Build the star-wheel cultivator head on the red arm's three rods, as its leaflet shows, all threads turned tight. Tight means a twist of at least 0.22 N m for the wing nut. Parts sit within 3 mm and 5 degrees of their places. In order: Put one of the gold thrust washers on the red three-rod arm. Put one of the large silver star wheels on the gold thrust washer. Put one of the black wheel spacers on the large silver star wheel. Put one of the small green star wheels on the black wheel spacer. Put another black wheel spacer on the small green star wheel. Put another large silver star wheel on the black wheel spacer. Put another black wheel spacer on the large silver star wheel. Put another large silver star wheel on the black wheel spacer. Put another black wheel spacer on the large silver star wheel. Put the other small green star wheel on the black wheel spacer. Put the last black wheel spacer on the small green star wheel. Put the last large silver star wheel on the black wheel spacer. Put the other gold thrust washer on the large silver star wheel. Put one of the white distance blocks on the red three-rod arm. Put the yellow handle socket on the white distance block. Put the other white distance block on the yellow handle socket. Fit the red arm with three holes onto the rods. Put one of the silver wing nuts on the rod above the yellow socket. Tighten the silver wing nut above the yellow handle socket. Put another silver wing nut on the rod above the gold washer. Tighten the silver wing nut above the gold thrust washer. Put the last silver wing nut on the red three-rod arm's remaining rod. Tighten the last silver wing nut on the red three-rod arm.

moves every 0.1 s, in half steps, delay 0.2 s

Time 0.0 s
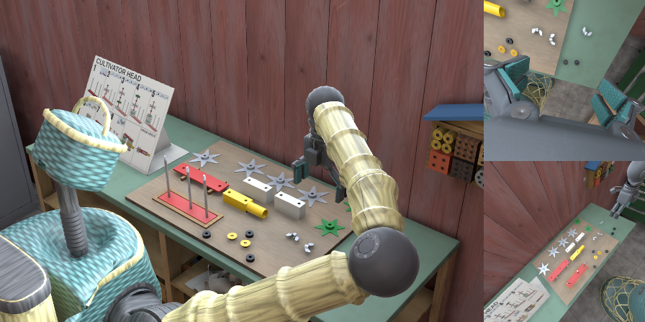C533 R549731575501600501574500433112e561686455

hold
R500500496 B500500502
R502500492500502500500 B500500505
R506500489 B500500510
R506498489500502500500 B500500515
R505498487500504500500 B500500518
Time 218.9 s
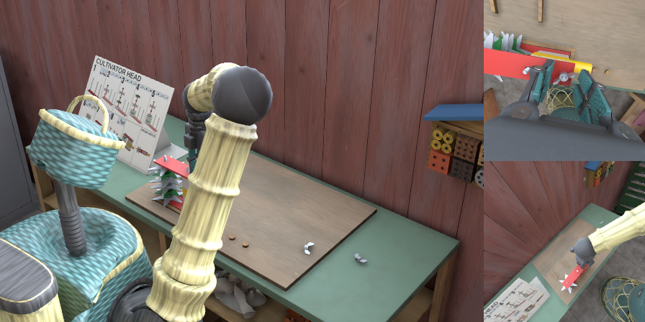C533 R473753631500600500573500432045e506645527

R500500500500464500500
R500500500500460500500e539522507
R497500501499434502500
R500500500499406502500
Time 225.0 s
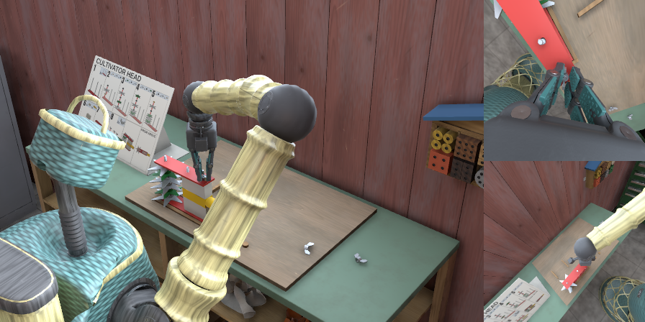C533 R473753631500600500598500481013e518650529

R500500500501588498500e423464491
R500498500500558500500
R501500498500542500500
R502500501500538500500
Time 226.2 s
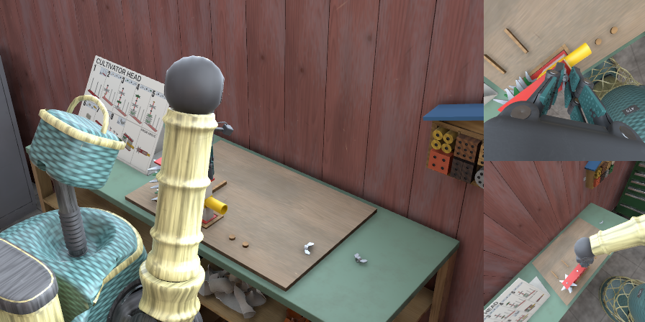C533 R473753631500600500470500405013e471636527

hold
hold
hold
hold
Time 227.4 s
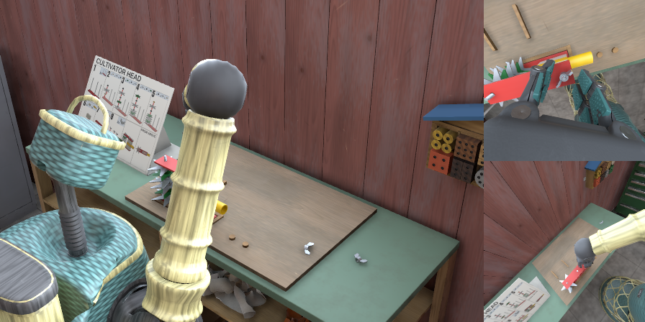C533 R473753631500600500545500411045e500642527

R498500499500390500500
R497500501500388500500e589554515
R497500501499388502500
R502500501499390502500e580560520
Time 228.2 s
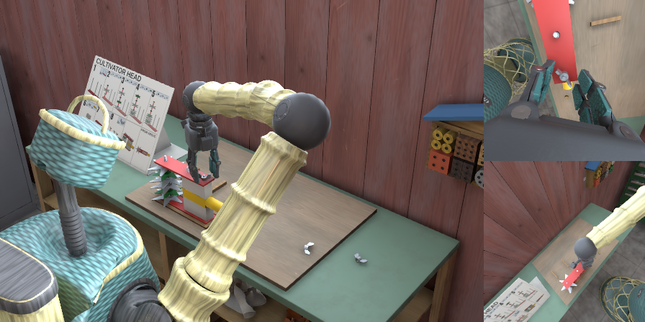C533 R473753631501600500584500555045e537665534

R499502502499390502500
R500500500500390500500e545560522
R498500499500388500500
R498500499499388502500e536556521
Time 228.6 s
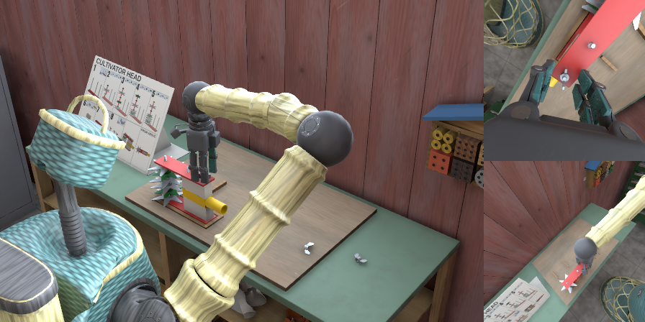C533 R473753631500600500515500599045e548678539

R499500502499390502500
R499502502500390500500e531556523
R498500499500390500500
R500500500499390502500e525554520
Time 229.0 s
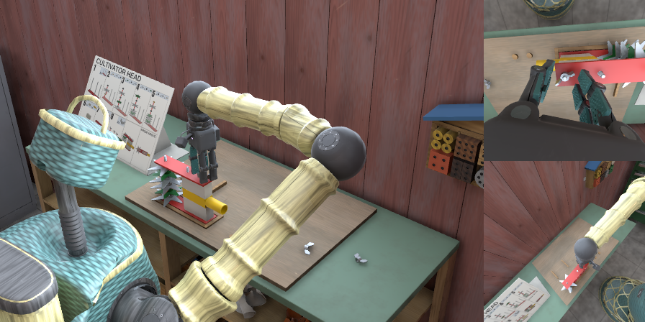C533 R473753631500600500436500577045e555690544

R500500500499390502500
R500502500500392500496e518552521
R498500499500394500500
R498500499499396502500e514548521
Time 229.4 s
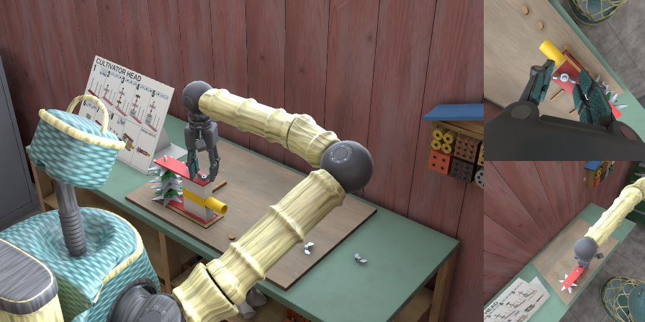C533 R473753631500600500400500505045e560702548

R499500502499420502500
R499502502500460500500
hold
hold
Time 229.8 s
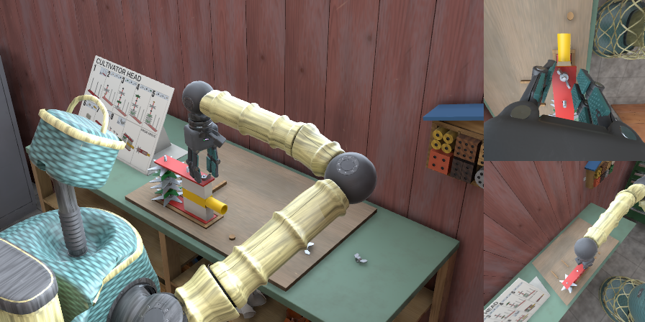C533 R473753631500600500418500443041e562709551

hold
R500500500500504500472
R500500500500514500500
R500500500500550500500e496482491
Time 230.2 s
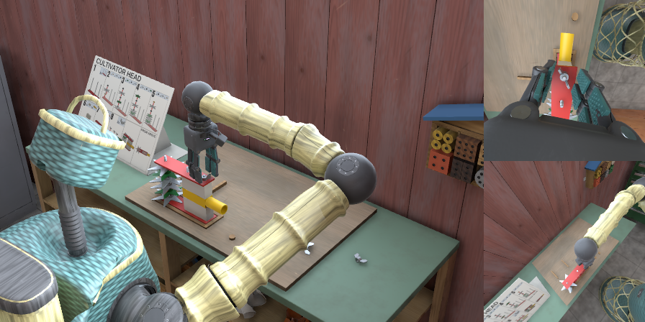C533 R473753631500600500419500442041e562708551

R498500499500588500500e490466485
R498498499500606500500e487456482
R498498499500608500500
R500500500500588500500e483458484
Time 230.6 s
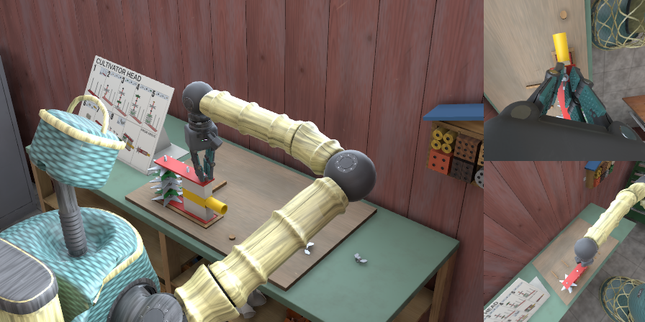C533 R473753631500600500401500484013e560702548

R500500500499560497500
R500500500500542500500
R498498499500536500500e495488493
R500498500500536500500
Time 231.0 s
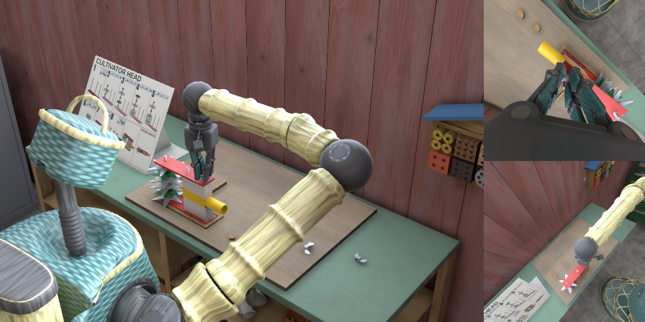C533 R473753631500600500409500541013e557694545

R499500502500536500500
R500500500500542500500
R498500499500568500500e483468489
R498500499499596497500e476456485
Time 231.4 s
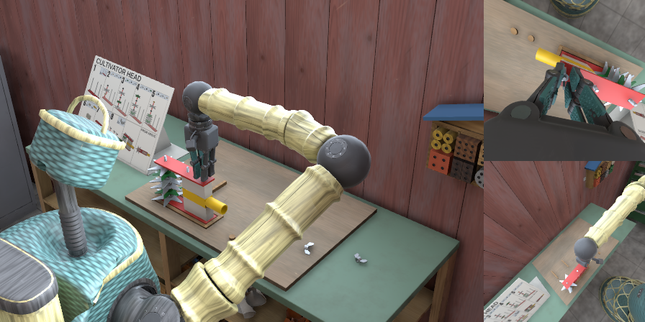C533 R473753631500600500424500565013e555691543

R500498500499608497500
R500498500500612500500e465444477
R500498500500612500500
R500500500501612498500e457444479
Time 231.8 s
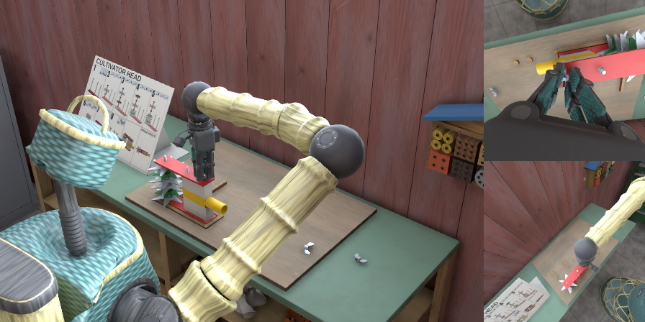C533 R473753631500600500485500599013e549680539

R498500499501614498500
R498500499500618500500e446440478
R500498500498620499500
R500498500498618499500e433438481
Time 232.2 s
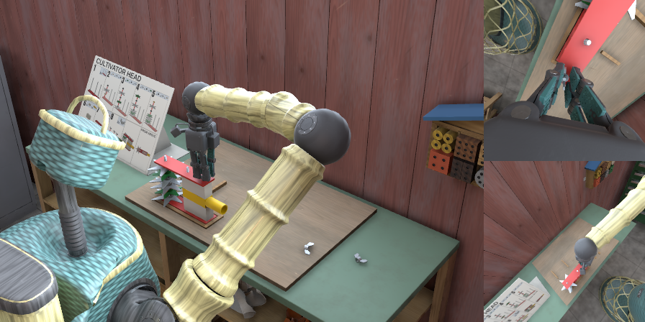C533 R473754631500600500565500576013e538667534

R500498500501594498500
R500498500501562498500
R500500500500544500500e472480494
R500500500500540500500
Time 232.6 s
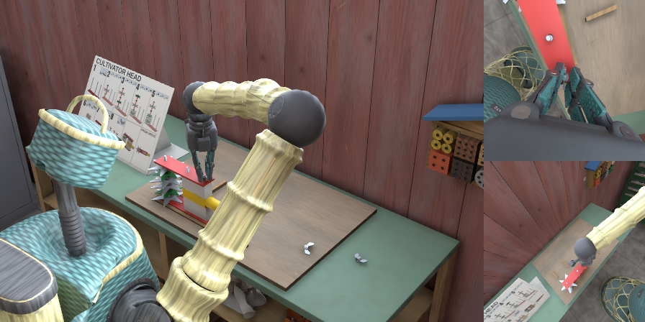C533 R473753631500600500600500509013e526656531

R500500500500538500500
R500500500499540497500e471482496
R500500500499562497500
R500500500500594500500
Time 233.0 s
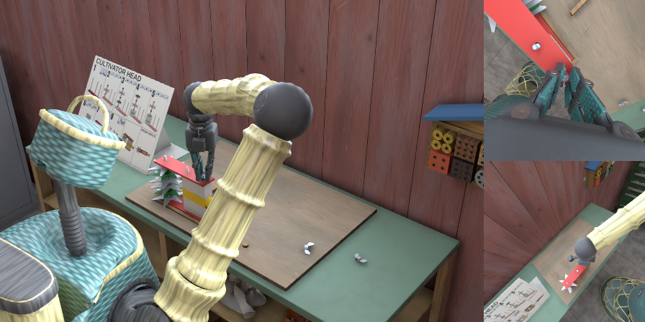C533 R473753631500600500598500479013e520652530

R498498499500614500500e403450487
R498498499499618497500
R500498500499594497500e411466493
R500498500501562498500
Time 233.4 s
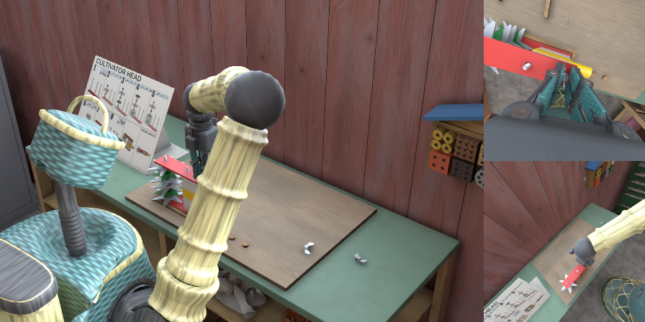C533 R473754631500600500559500419013e500642527

R503500499500544500500
R500500500500540500500
R497500501500540500500
R498500499500540500500
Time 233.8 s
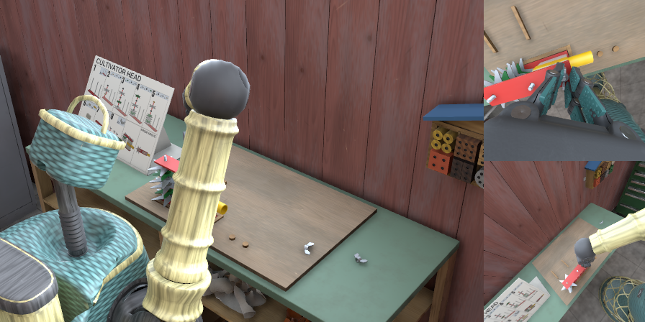C533 R473753631500600500516500401013e489639527

R500500500500562500500e441488500
R500500500498592499532
R498498499499576497500
R499498502501534498500
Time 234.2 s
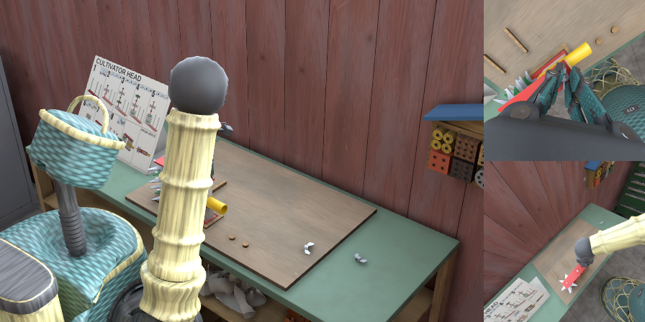C533 R473754631499600500473500404013e474636527

hold
hold
R498500499
hold
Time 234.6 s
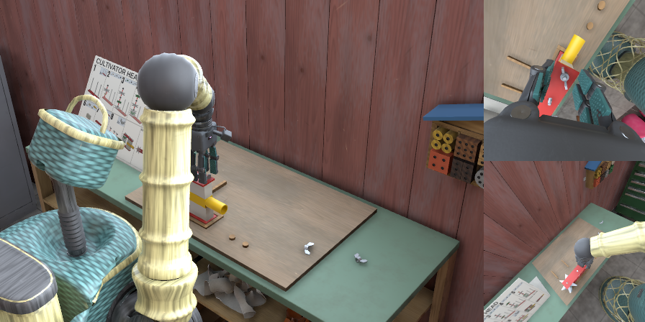C533 R473753631500600500450500414045e469636527

R500500500500468500500e540504496
R500500500500426500500
R503500499499404502500e606516497
R500500500499398502500
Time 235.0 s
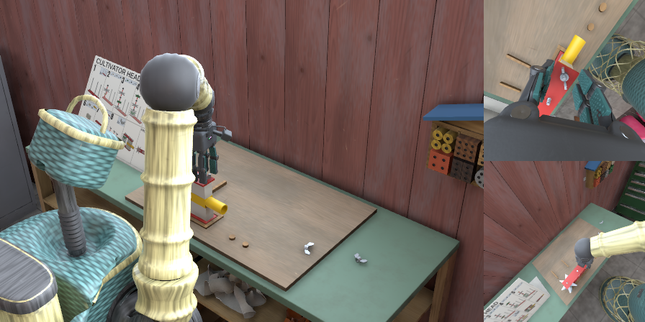C533 R473753631500600500466500406045e477637527

R497500501502396501500e610528502
R498500499502396501500
R501500498499398502500
R500500500499398502500e595544512
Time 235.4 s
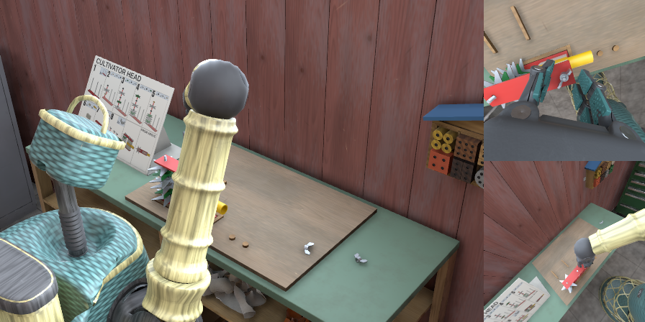C533 R473753631500600500541500409045e500642527

R499500502500398500500
R500500500500398500500e587550515
R498500499500396500500
R499502502499396502496
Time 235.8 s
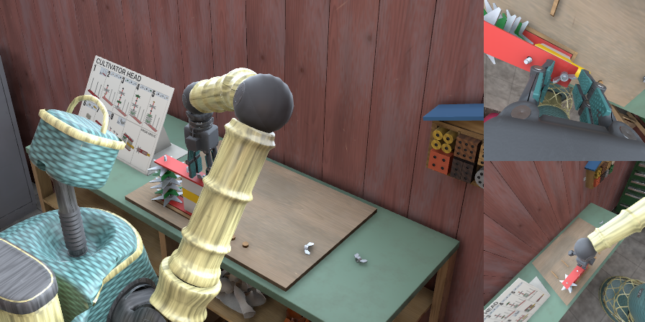C533 R473753631500600500593500464045e520652529

R499502502499398502500e571556520
R498500499499400502500
R500500500500428500500
R500500500500470500500
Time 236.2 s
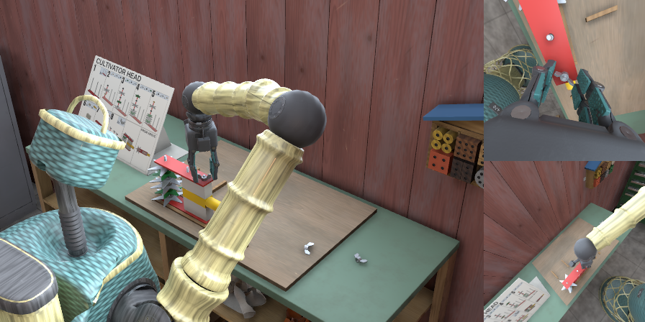C533 R473753631500600500591500540041e535664533

hold
hold
R500500500500500500504
hold
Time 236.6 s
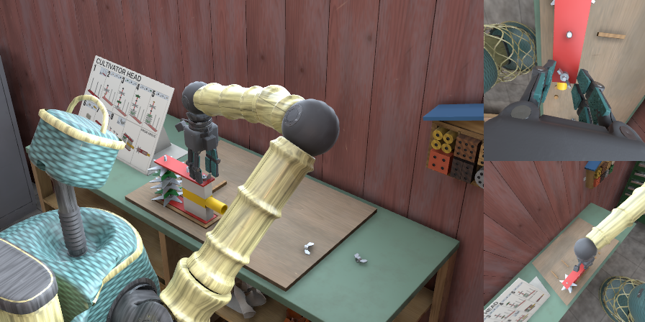C533 R473753631500600500580500560041e537665534

hold
R498500499500486500500e513514505
R500500500500466500468
R502502501500472500500
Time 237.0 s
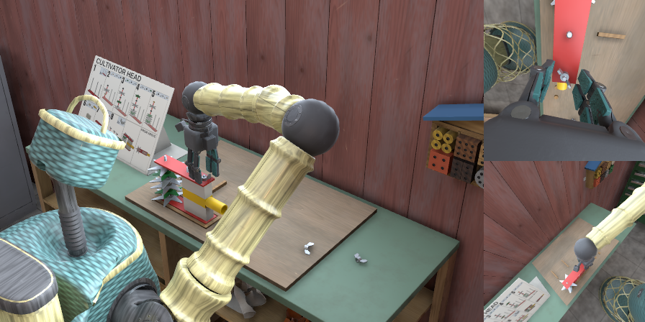C533 R473753631500600500579500561045e538666534

R497500501500494500500
R496500500500530500500
R497500501500568500500e465464488
R498500499500590500500
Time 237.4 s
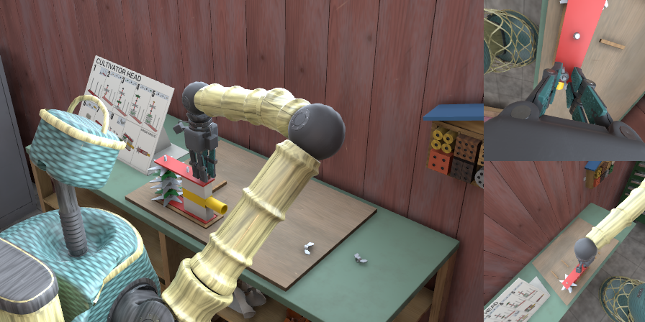C533 R473753631500600500571500570014e538667535

R498500499500596500500e444450482
R498498499500596500500
R498498499500594500500e434452483
R498498499499588497500
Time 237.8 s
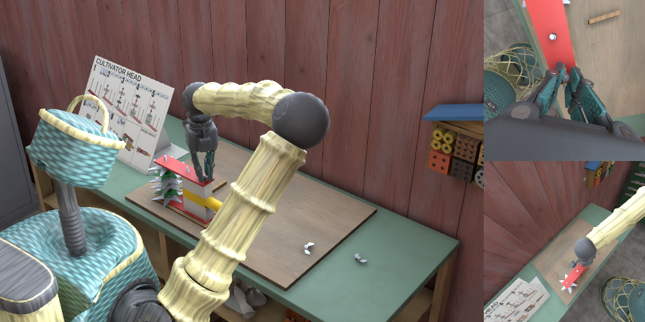C533 R473754631500600500599500511014e526656531

R498498499499578497500e439464491
R497498501500572500497
R500500500500572500500
R499500502500572500500e436470493
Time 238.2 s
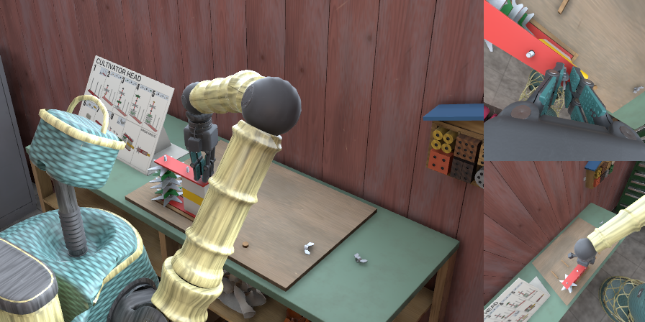C533 R473753631500600500586500450014e513648528

R499500502501572498500
R500500500501572498493e433474494
R500500500498570499497
R500498500500550500500
